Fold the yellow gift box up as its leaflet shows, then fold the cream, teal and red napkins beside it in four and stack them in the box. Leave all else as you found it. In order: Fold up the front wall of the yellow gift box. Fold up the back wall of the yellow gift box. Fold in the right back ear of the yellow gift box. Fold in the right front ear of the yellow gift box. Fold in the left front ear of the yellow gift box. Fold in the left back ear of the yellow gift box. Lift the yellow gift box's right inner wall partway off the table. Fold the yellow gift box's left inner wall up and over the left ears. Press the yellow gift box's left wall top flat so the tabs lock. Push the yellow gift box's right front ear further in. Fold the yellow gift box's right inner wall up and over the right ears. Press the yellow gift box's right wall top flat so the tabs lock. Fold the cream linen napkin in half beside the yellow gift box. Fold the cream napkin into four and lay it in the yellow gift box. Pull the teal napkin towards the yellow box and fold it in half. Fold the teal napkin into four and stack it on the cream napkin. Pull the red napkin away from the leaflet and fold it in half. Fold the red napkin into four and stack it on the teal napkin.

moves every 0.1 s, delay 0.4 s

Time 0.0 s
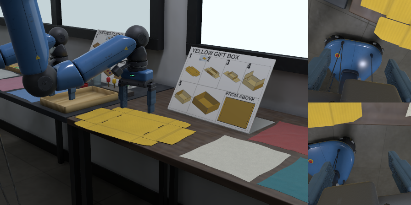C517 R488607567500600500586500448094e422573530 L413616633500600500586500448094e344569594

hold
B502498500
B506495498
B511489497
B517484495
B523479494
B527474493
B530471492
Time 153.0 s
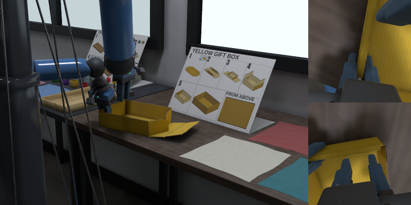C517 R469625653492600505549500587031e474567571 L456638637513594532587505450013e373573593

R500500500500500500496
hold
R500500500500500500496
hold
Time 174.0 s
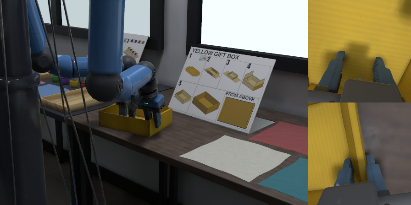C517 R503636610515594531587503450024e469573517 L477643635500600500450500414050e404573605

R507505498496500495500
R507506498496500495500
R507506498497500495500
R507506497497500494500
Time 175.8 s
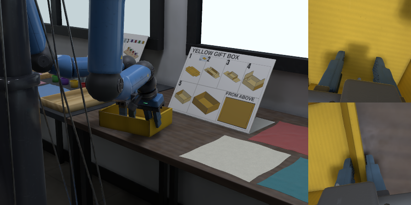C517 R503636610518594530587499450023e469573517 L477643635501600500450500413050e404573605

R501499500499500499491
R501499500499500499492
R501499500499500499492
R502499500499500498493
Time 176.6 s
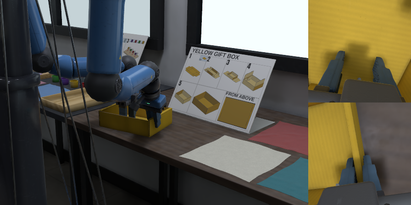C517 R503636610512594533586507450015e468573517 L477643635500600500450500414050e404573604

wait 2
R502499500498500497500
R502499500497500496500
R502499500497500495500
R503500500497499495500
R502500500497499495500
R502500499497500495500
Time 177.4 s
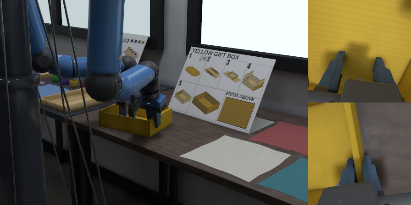C517 R504636610513594532586506450015e468573517 L477643635500600500450500414050e404573604

R502500499497500495500
R502500499497499495500
R501500500498499497500
hold
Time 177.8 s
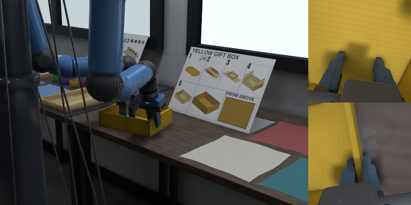C517 R504636610516594530587501450014e469573517 L477643635500600500450500413050e404573605

hold
L501491502499500499500
L505474504499500498492
L511464505499500498500
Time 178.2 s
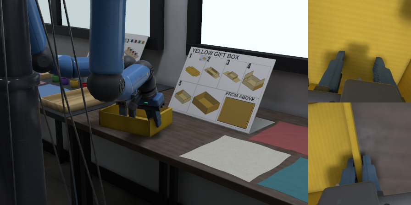C517 R505636609522594527586494450013e469573517 L477643635500600500450500413050e404573605

L516464504499500498477
L524469502499500498500
L531476499499500498483
L535485495499500499500
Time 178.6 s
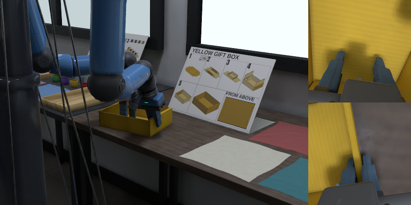C517 R505636609522594527587494451013e469573517 L478637636502600499450500413050e404573605

L537491491499500499487
L538496488499500498500
L537501486498500497500
L535507484
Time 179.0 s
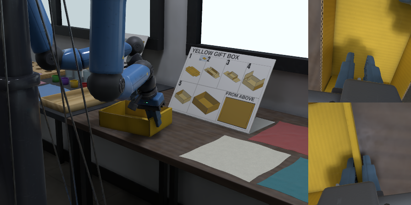C517 R505635609522594527587494450013e469573517 L488624637505600498450500413013e411571608

L531511484499500498500
L518508490
L506502497
hold
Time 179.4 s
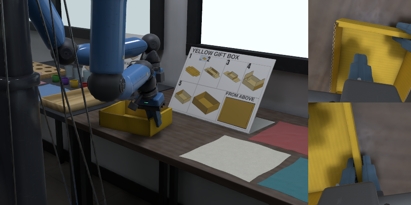C517 R505636609522594527587494451013e469573517 L505622632507600496450500413000e424566610

hold
hold
hold
R500501500499500499507 L500503500
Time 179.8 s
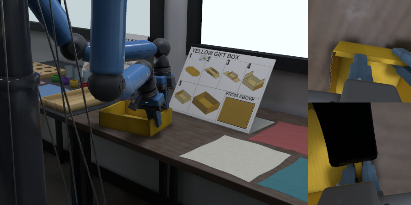C517 R505636609522594527587494451013e469573517 L513625627509599495450500413000e431563609

L500505500
L499505500
L499505500
L499505500
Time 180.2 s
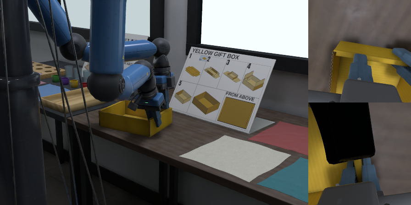C517 R505636609522594527587494451013e469573517 L513625627509599495450500413000e431563609

R500501500500500500500 L499507500
L500508500
L500509500
L500511500
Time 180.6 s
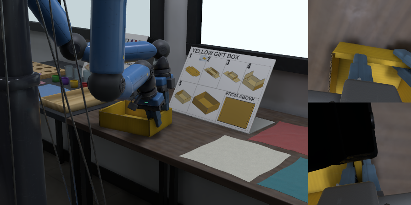C517 R505636609523594527587493450014e470573517 L513627627509599495450500413000e431563609

L499512500
L499514501
L499515500
L500515500
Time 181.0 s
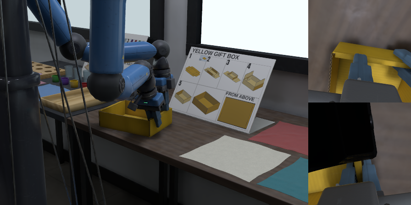C517 R505636609523594527587493451014e470573518 L513627627509599495450500413000e431562609

hold
hold
hold
R500501500500500500490 L499507500
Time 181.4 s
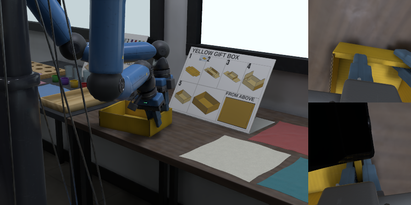C517 R505636609523594527587493451014e470573518 L513627627510599495450500413000e431562610

R500501500500500501510 L499499501
R500501500500500502504 L496492501
R500501500501500502522 L493486501
R499501500501500502500 L491484501
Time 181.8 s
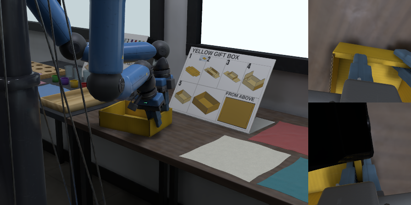C517 R505636609523594527587493451014e470573518 L513627627510599495450500413000e431562610

R498501500501500502500 L492484502
L496491502
R500500500501500501500 L499498501
hold
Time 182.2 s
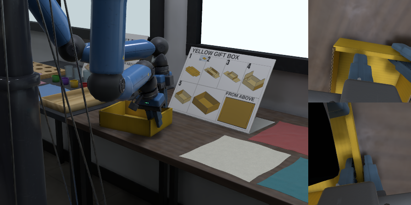C517 R505636609520594528587496451018e469573517 L511623628509599495450500413000e429564609

hold
hold
R500500500
hold
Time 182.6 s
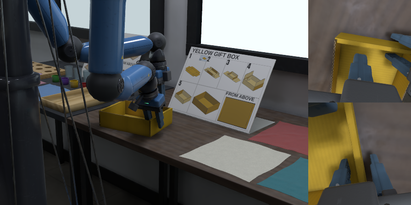C517 R504636609518594529587499451036e469573517 L510620628509599495450500413000e427565609

R500500500
R499499499
hold
hold
hold
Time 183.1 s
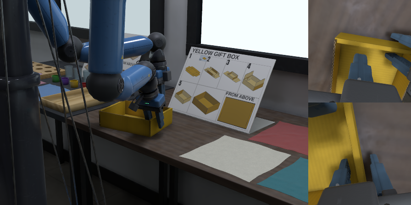C517 R504636609518594529587499451036e469573517 L510620628509599495450500413000e427564609

R498488497 L499498500500500500510
R496475493 L499497500500500500508
R495471491 L499497500
R496472490499499500500 L499497500500500500510
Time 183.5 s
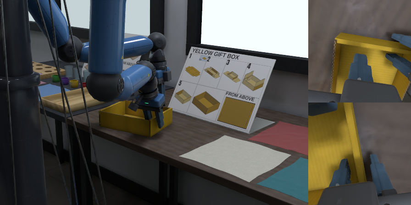C517 R504636609518594529587499451036e469573516 L510620628509599495450500413000e427564609

R503477490498493499500 L499497501
R511484490497487498500 L499497501500500500507
R516489489496484498500 L499497497501501500500
R518492489495483498500 L499497493502502500503
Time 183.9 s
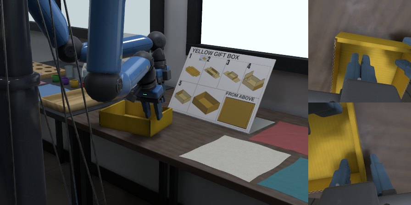C517 R502626606518594529587498451036e468572513 L509619628509599495450500413006e427565609

R519493489496484498500 L499498490
R519494488496484498500 L499498490501501500503
R520495488496483497500 L499497491502502501500
R520496489496483497500 L499497491502502501503
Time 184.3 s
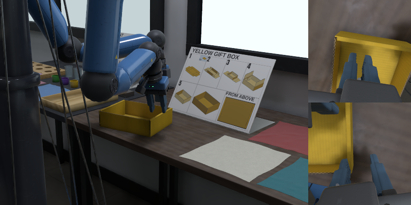C517 R506619602515595528594495466036e465572513 L509618628509599495450500414013e427565609

R521497488495484498500 L499498491502501500500
R521497488495484498503 L499498491502501500503
R520496489496484497500 L500497491502502500500
R520497488496483498500 L500497491502502501503
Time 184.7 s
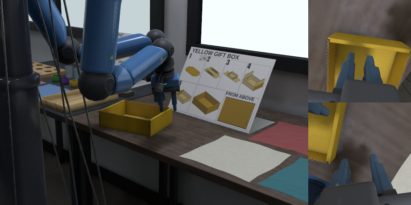C517 R516616596511596525599490495036e463572517 L508616623508600498447503415022e426565607

R521497488495483498500 L499498490
R521497488495484497500 L500498491502501500503
R520498488496484497500 L499498491502502500500
R520498488496484498500 L499497491502502500503
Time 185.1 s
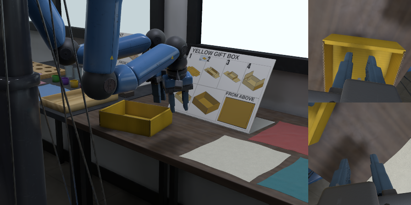C517 R524615592509597522598487517036e464573523 L508615620508600501445505416025e425566605

R521498488495484498500 L499497491502501501500
R521498489495483498500 L499498490502501501503
R521498489496483498500 L500498491501502500500
R521498488496484498500 L499497491501502500503
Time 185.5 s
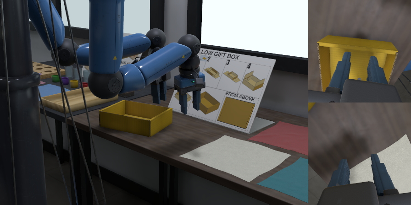C517 R535614585506598517588486545039e468574528 L508614615508600504443507418034e425566603

R521499488496484497500 L499497491502501501500
R519499488496485497500 L499498492502501501500
R512499493497490499500 L500498495501501500500
L500499498
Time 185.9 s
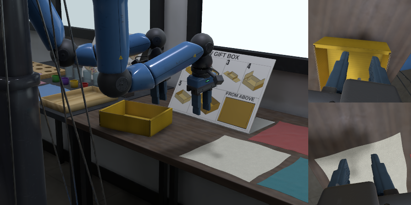C517 R544613580505599512573488567039e473574533 L508613611507600506441509420040e424567601

R500500500
hold
L499500500
hold
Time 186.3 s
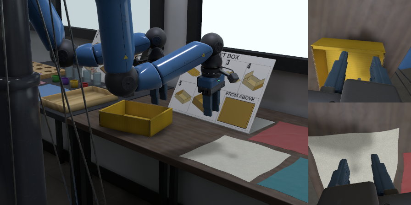C517 R550613576506599508560490579039e478574536 L507612608507599508440510421040e425567600

B501497499
B502488496
B503476491
B504464486
B506455482
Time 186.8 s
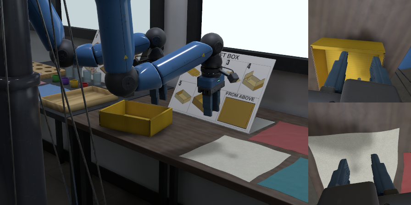C517 R550613576506600508560490580039e478574536 L507612608507599508440510421040e424567600

B507450480
B506450480
B505453481
B505459484
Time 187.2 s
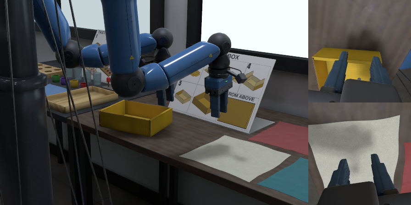C517 R558612569507599507562490578039e486574530 L516612602507599507438510422040e434567595

R497497501500500499500 B504469487
R498498501 B503481492
B501493496
hold
